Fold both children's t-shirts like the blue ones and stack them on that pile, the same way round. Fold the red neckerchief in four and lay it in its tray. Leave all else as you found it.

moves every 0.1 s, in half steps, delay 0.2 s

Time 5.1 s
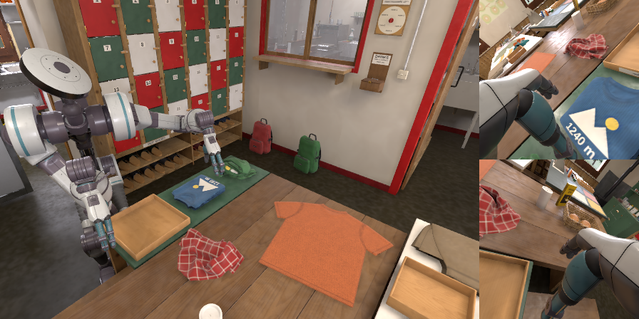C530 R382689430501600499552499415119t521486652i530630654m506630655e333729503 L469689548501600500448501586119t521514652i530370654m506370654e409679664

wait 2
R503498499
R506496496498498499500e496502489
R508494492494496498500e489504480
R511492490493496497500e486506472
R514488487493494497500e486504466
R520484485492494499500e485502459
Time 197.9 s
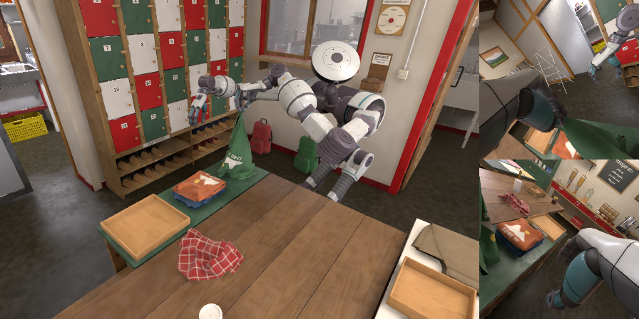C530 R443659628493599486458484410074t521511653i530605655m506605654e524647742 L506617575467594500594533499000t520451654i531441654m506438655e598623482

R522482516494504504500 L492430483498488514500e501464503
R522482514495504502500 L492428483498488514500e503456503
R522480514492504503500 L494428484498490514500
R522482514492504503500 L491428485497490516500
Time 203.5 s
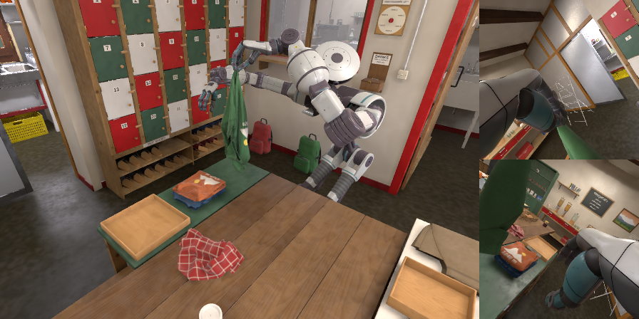C530 R456640635485592464463461416074t521511653i530605655m506605654e542629761 L501565565440580501580560494000t520451654i531441654m506438655e603604481

R495484496495492502500 L506498501500526496500
R495484496497490503500 L506496501500526496500
R493486495497490501500 L506496501501526494500
R492486494496490500500 L506498501499526493500e497506501
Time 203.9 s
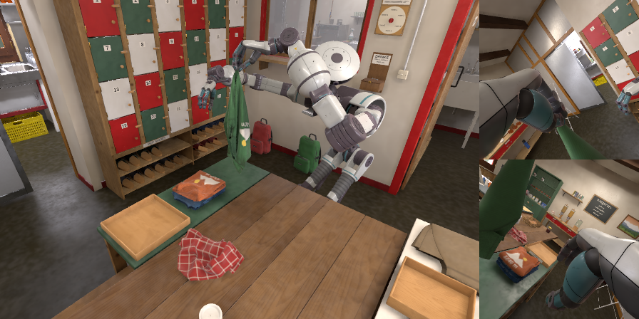C530 R455637634487591460469458414074t521511653i530605655m506605654e539632759 L502565565444582511579557478000t520451654i531441654m506438655e604608480

R494486493496490500500 L506498502498526495500
R495484496497490501500 L506498502500526496500
R495484496497492501500 L506498502500526496500
R493484495496492500500 L506496501498526495500
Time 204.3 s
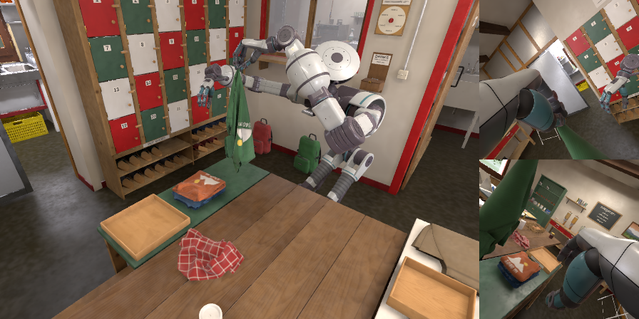C530 R454633633489590457476456414074t521511653i530605655m506605654e536636756 L504564566450584520576554463000t520451654i531441654m506438655e603610480

R494486493496490500500 L506498502498526495500
R494486493497490501500 L506498502500526496500
R493484495497490501500 L504498502499526493500
R493486495496490500500e484510482 L506498502499526493500
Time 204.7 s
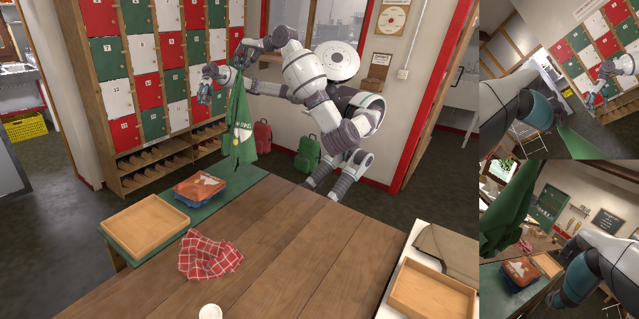C530 R453630631492588454483453413074t521511653i530605655m506605654e532639752 L506564567457586528569551449000t520451654i531441654m506438655e600613481

R494486498496492500500 L506496502500524496500
R495488496497494501500 L504498502500520496500
R497492497499494502500 L504498502499514497500
R499496497 L502498501499508497500
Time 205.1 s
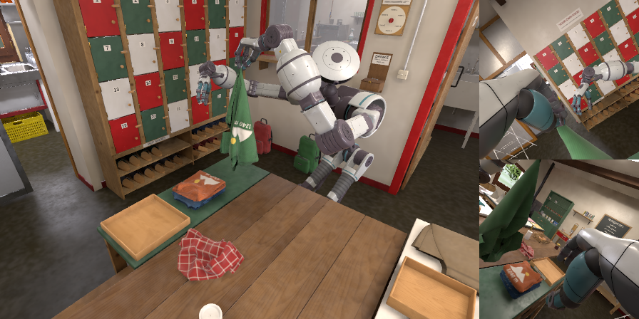C530 R452627630494587451489451414074t521511653i530605655m506605654e528642748 L507563567466588535560548436000t520451654i531441654m506438655e596615485

L502500501
R500498500
hold
hold
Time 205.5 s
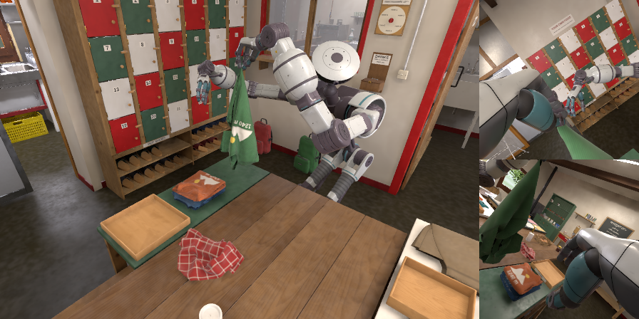C530 R451626630495587451492450414074t521511653i530605655m506605654e527643746 L508563568470588536556547432000t520451654i531441654m506438655e594615486

hold
hold
hold
hold
hold
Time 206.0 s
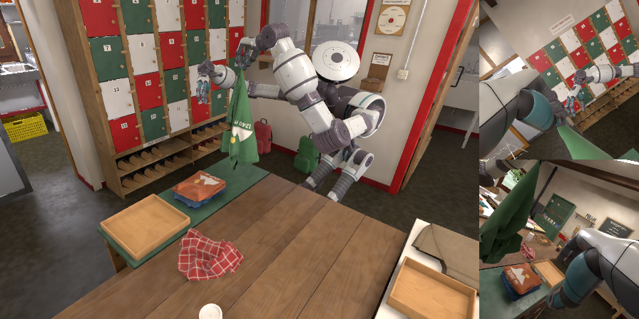C530 R451626630495587451492450414074t521511653i530605655m506605654e527643746 L508563568470588536556547432000t520451654i531441654m506438655e594615486

hold
hold
hold
hold
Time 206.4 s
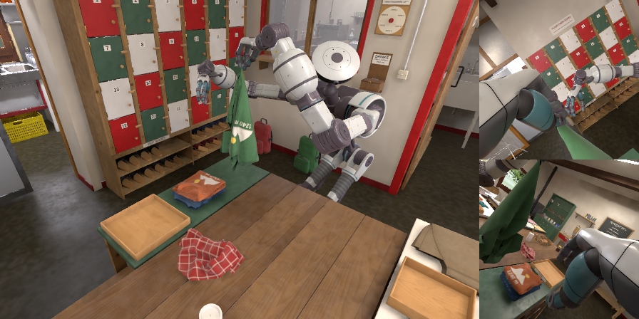C530 R451626630495587451492450414074t521511653i530605655m506605654e527643746 L508563568470588536556547432000t520451654i531441654m506438655e594615486

hold
hold
hold
hold
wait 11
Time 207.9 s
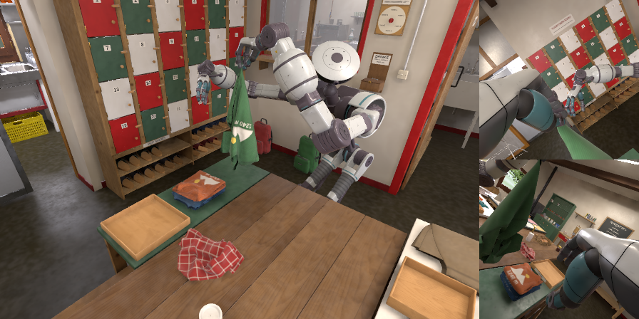C530 R451626630495587451492450414074t521511653i530605655m506605654e527643746 L508563568470588536556547432000t520451654i531441654m506438655e594615486

hold
hold
hold
hold
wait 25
